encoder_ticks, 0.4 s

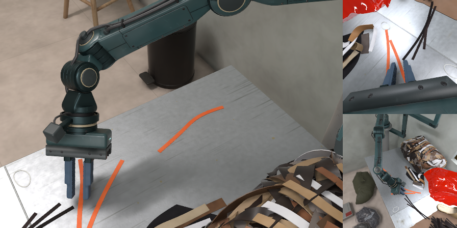R joints -39 85 36 -48 38 139, 405 549 25, -27 53 -80, 89 46 0, 20. Camera 38 809 686, 36 -58 -73, -85 -53 0
1604,3019,2463,1506,2482,3627,20

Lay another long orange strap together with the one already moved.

1605,3023,2466,1510,2477,3620,20
